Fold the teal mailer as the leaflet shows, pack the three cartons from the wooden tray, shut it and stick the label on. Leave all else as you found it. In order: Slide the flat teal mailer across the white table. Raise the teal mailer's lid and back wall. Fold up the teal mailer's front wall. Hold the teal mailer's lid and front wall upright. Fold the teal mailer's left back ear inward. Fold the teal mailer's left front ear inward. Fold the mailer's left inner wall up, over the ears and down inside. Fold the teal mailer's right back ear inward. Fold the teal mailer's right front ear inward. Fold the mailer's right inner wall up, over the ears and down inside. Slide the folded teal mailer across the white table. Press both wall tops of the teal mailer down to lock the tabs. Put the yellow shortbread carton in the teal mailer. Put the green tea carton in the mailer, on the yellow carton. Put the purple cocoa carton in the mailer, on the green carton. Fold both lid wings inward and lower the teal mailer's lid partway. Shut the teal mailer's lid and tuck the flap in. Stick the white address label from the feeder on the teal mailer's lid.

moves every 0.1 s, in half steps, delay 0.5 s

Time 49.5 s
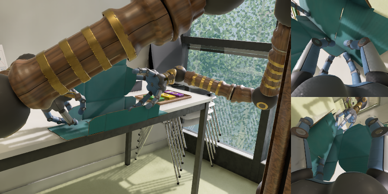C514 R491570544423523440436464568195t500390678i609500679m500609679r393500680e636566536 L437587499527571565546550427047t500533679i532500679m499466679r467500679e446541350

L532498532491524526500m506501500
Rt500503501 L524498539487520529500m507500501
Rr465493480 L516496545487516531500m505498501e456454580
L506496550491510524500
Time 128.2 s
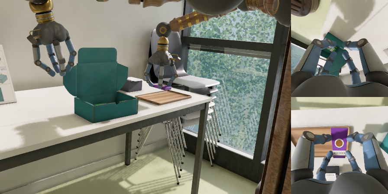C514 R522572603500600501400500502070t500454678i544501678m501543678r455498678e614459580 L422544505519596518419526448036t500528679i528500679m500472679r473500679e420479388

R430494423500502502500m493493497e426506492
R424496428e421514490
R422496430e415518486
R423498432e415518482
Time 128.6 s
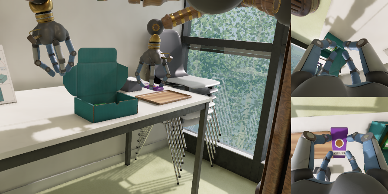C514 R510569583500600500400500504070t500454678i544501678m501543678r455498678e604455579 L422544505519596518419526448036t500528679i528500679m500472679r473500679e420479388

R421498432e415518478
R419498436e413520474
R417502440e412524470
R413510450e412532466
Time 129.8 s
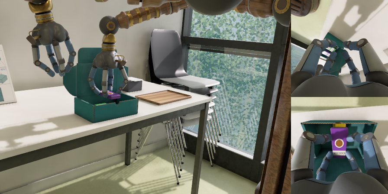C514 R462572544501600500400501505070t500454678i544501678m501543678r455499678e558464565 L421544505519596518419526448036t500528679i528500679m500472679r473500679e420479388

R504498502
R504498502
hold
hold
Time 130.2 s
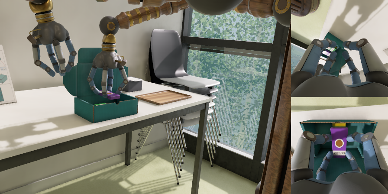C514 R462572544500600500400500505070t500454678i544501678m501543678r455499678e558464565 L422544505519596518419526448036t500528679i528500679m500472679r473500679e420479388

R502524502
R502550504500498500500
R504552504e488536497
R502536504
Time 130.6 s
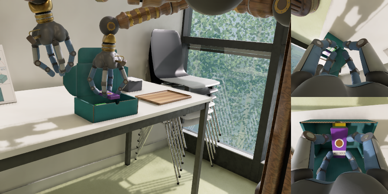C514 R463572544500600500400500505070t500454678i544501678m501543678r455499678e559464565 L422544505519596518419526448036t500528679i528500679m500472679r473500679e420479388

R502524502
R504516500t500505498i494496498m496494498r507504498
R504508500t500502499i498498499m498498499r502502499
Rt500499500i501500500m500501500r499500500
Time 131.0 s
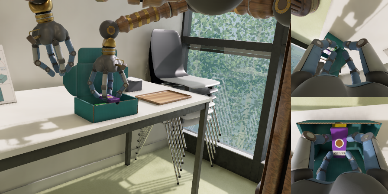C514 R463579545500600500400500504070t500454678i544501678m501543678r455499678e557469565 L422544505519596518419526448036t500528679i528500679m500472679r473500679e420479388

Rt500498500i501499500m500501500r499500500
Rt500498500i502499500m499502500r498501500
Rt500497500i503499500m499503500r497501500
Rt500497500i504499500m499504500r496501500
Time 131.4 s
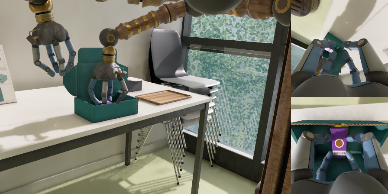C514 R463584545500600500400500504070t500454678i544501678m501543678r455499678e557472565 L422544505519596518419526448036t500528679i528500679m500472679r473500679e420479388

hold
R502496500i503499500m499504500
R502480500t500499501i503499501
R504462500m499503501r499501501
R510446500e506472502
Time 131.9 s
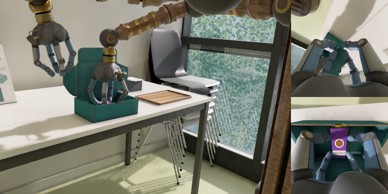C514 R463584545500600500400500504078t500450678i548501678m501547678r451499678e557472565 L422544505519596518419526448036t500528679i528500679m500472679r473500679e420479388

R516442499i501500500r499501501e512466503
R512462499e506484502
R506488500e496500498
hold
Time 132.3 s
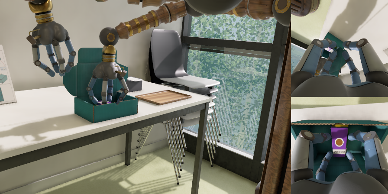C514 R463580545500600500400500504083t500448679i551500679m500551678r449499678e558469565 L422544505519596518419526448036t500528679i528500679m500472679r473500679e420479388

hold
R522476507496486502500t500503500i497500500m500497500r503500500 L502496508500506502500
R543452518494472506500t500509500i492500500m500491500r509500500 L501492518502512502500
R551444524494466510500t500512500i488500500m500488500r513500500 L503490522504514502500
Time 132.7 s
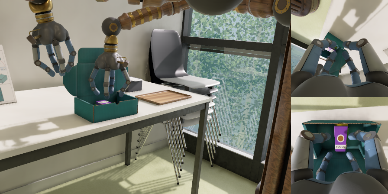C514 R465573545500600500400500504085t500448679i552500679m500552679r448500679e560464566 L422544505519596518419526448036t500528679i528500679m500472679r473500679e420479388

R551446522494466510500t500512500i488500500m500488500r513500500e567480525 L501492522504514502500
R549448520494466508500t500512500i488500500m500487500r513500500 L499494520504514502500
R547448520494466508500t500512500i488500500m500487500r513500500 L497494518506514500500
R547448522496466508500t500502499i497500499m500497499r504500499 L499494520506514500500
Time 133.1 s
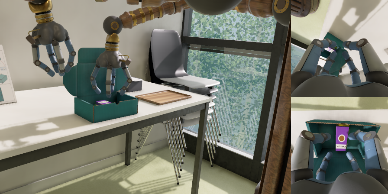C514 R468568547498600498400498493078t500452679i549500679m500549679r451500679e567461569 L421544507520596518416526452036t500528679i528500679m500472679r473500679e421479390

R545448522496466508500t500505498i492500497m500492497r509500497e563490513 L499494520504514502500
R541452524496466510500t500503500i496500500m500496500r503500500 L501492520504514502500
R531460528498468510500t500502500i498500500m500497499r503500499 L499492520504514502500
R516474533500468510500t500503499i495500498m500494498r506500498 L499494520504514502500
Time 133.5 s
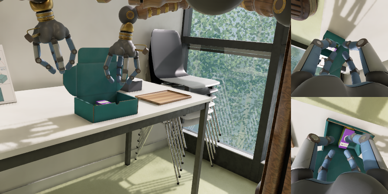C514 R479556552492599493406490468046t500468679i535500679m500534679r467500680e584456575 L421542511521596519411527462036t500528679i528500679m500472679r473500679e421480394

R502484540500466510500t500499500i501500500m500501500r499500500 L497494520506512502500
R496488544500466510500t500502500i497500500m500498500r502500500e506526506 L497494518506512502500
R496488544502466510500t500504499i494500498m500494498r505500498e504520504 L499494518504514502500
R496488542505466512500t500507497i490500496m500490496r510500496 L501492518504514502500
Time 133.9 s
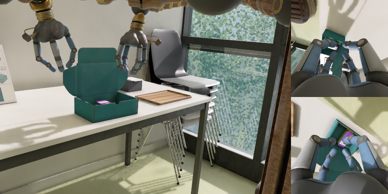C514 R487546558486598488418482445037t500472678i529500678m500528678r473500678e598455578 L420541516523595519408527473036t500528679i528500679m500472679r473500679e422481399

R496488542505468512500t500498501i502500501m500503501r498500501 L499492518506512502500
R496488544505468512500t500496502i505500503m500507503r493500503 L499492520506514502500
R496488544505468512500 L499494520506514502500e507498528
R496488544505468512500m500503502 L499494520506512502500
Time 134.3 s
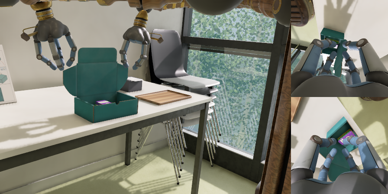C514 R486543567482597485437477426031t500474678i526500677m500525677r476500677e602459580 L419540521524595520405527484036t500528679i528500679m500472679r473500679e422481404

R496486542505468514500i501500501 L497492518506512502500
R496488540507468514500e496520500 L499494518504514502500
R496488538507470512500 L499494516504512504500
R499490522504482508500 L500494510504508502500
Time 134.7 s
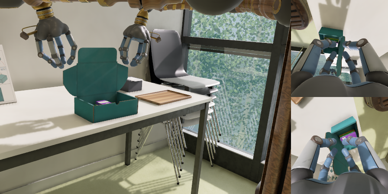C514 R484541577478596482460474412035t500473678i527500678m500527678r474500678e604465581 L419539526525594521404527495036t500528679i528500679m500472679r473500679e423481408

R500496506
hold
R500498496500500500500
hold
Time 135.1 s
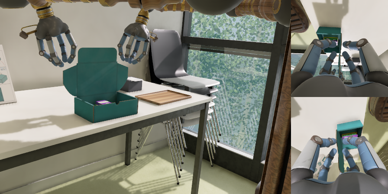C514 R483538587473594479485475404036t500472679i528500679m500528679r473500678e605469581 L418538530526594522403525506036t500528679i528500679m500472679r473500679e424481413

hold
hold
hold
hold
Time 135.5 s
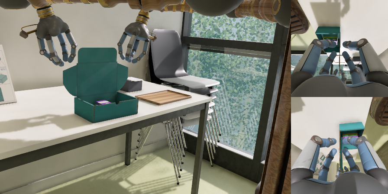C514 R482538587473594479488475404036t500472679i528500679m500528679r473500678e605469581 L418538530526594523403525507036t500528679i528500679m500472679r473500679e424481413

R500496496
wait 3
R496516492i498500499m500498499r501500500 L506518502m500501500r501500500e504508510
R491536486500502500500t500505498i491500496m500491496r508500497 L512538505t500495498i492500497m500508497r508500497e505514516
R487546487t500502500i498500500m500498500r501500500 L512546507t500498500i498500500m500502500r502500500e507526516
R488544491t500504499i495500498m500495498r505500498 L512544507t500497499i495500498m500505498r505500498e507528518
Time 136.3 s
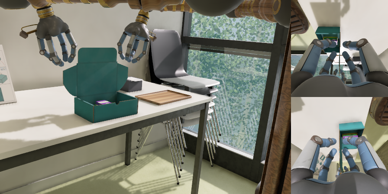C514 R482538587473594479488475404036t500472679i528500679m500528679r473500678e605469581 L418538531526594523403525507036t500528679i528500679m500472679r473500679e424481413

R488538491t500509495i487500493m500487493r513500493 L512540509t500491495i487500493m500513493r513500493
R489538489t500500501i499500500m500500501r500500501 L512536507t500499500i499500500m500501500r501500500
R494524492t500503499i495500498m500495498r505500498 L508522504t500496499i495500498m500506498r506500498
R498506498502500500500t500506497i491500496m500491496r509500496 Lt500494497i491500495m500509495r510500495
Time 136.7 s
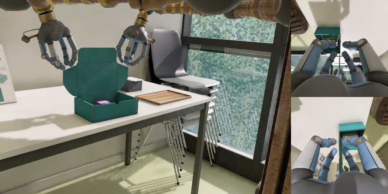C514 R480545585473594479487475404028t500475678i523500677m500523677r477500677e603472581 L419545532526594522403525507029t500525678i524500677m500477677r477500677e425484414

R502496498t500497502i507500504m500506503r494500503 L502498498t500504502i506500503m500493503r493500503
Rt500496503i508500505m500509505r491500505 Lt500504504i508500506m500490505r491500505
Rt500497502i504500502m500503502r497501502 Lt500503504i511500506
Rt500512494i483500491m500482491r518500491 Lt500497501r496500502
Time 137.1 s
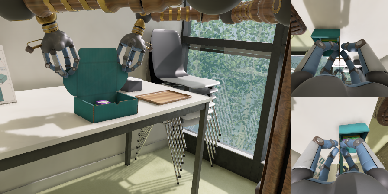C514 R478552584473594479487475404020t500479677i518500675m500518676r481500676e600477581 L421552534526594523403525507020t500521676i519500675m500482675r482500675e426488415

Rt500501501i500500501m500500501r500500501 Lt500495500
Rt500500503i502500504m500502504 Lt500495500
Rt500499500i499500499m499499499r502501499 Lt500495500
Rt500515491i479500487m500478487r522500487 Lt500495500
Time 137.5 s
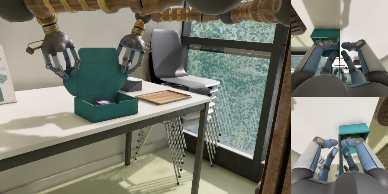C514 R478552584473594480487476404024t500478678i521500678m500521678r478500678e600477581 L421552534526594523403525507026t500522679i523500678m500477678r478500678e426488415

Rt500524484i466500475m500465475r536500475 Lt500495500
Rt500497502i503500502m499503502r497501502 Lt500495500
Rt500505497i490500494m499490494r508502495 Lt500495500
Rt500515490i477500483m499477483r521503484 Lt500491494i486500493m500513494r514500493
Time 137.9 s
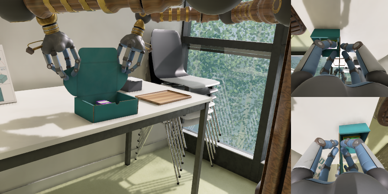C514 R478552584473594480487475404015t500482678i516500677m500517678r482500677e600477581 L421552534526594523403525507021t500516679i525500679m500476678r476500679e426488415

Rt500519486i471500478m499471477r527503479 Lt500483487i472500483m500527484r528500483
Rt500518488m499472479r525503481 Lt500478481i464500475m500535475r535500475
Ri473500480 Lt500483487i477502485m498522485r522500485
Lt500482487i478505485m496522484r523501483
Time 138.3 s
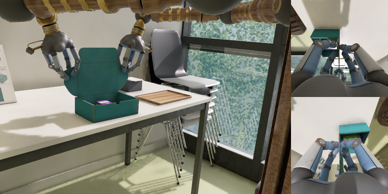C514 R478552584473594480487476404007t500486675i512500675m501512675r488498675e600477581 L421552534526594523403525507015t500510679i525500679m500476678r476500679e426488415

Ri473499480 Lt500481486i477506484m496524483r524501482
hold
Li477507484m495524483
hold
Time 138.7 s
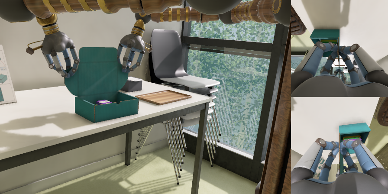C514 R478552584473594480487475404003t500488674i511500673m501511674r489498673e600477581 L421552534526594523403525507000t500506675i514497673m502486673r489499672e426488415

R502498498500502500500 L502496498500498500500
R506498492500514500500m499473479r525504482 L506498492500484500500i477508485m494523484
R509498486500526500500e512492501 L511498487500472500500
R509498482500532500500e514486501 L513498485500466500500t500480485i477509484
R507498484500536500500e512484499 L513496487500462500500
R505500486500536500500e508482500 L513498489500462500500e493494482
R503500486500534500500m498473479r524505482 L514500491500464498500i477510484m493523484
R503500486502534500500 L514498493500462498500
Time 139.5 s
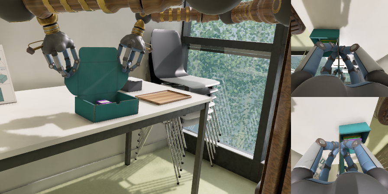C514 R478552583472594481480475405003t500488674i511500673m501511674r489499673e603475581 L422553533524594525403525500000t500506675i514497673m502486673r489499672e425489412

R505502484500536500500 L516502491500462500500
R503500484500536500500 L516498493500464500500i478511485m492522485
R501500484500536500500e490480498 L516498493500464498500e498490498
R501500482500536500500e484476497 L518500495500462500500
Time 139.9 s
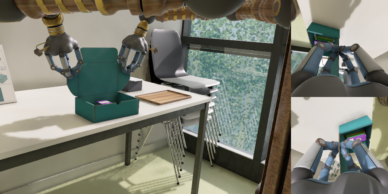C514 R480552581468594489456475414004t500487674i511500674m501511674r490499673e606470581 L424552531515594530407524473000t500506675i514498674m502486673r489499672e423487405

R499502482500536500500 L518498497500462500500
R499502484500536500500 L518498497500462498500t500479484i479512485m491521485
R497502484500534500500 L518498499500462498500
R495502484500534500500t501516489i473499479r524506482 L516498501500462500500
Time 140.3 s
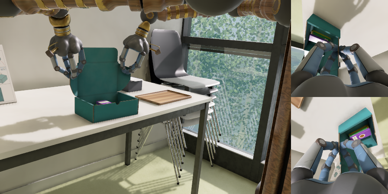C514 R480552578466594499435476428004t500488674i511500674m501511674r490499673e607466581 L427553530507594533418524448000t500506675i514498674m502487673r489499672e422486402

R495502484502536498500e464484494 L516498501500464500500t500478484i479513486m490520486
R495502482502536500500 L518498501500464500500e505490526
R495504482502536502500 L518500501500462500500
R497504482504534504500 L520500499504462502500
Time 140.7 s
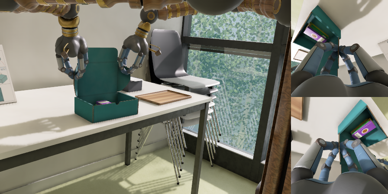C514 R480553575467594508418475448004t500488674i511500674m501511674r490499673e604461580 L430553530497594534436524427000t500507675i514499674m502487673r489499672e422484402

R499506478506534506500 L520502497508464506500i480514486m489519487
R499508478508534508500 L522504497508464506500
R499510478508532510500e468504496 L522504497510464506500
R499510478508532510500t501516489m497472478r524507482 L522504499512466505500t500478483i481515486m488519487
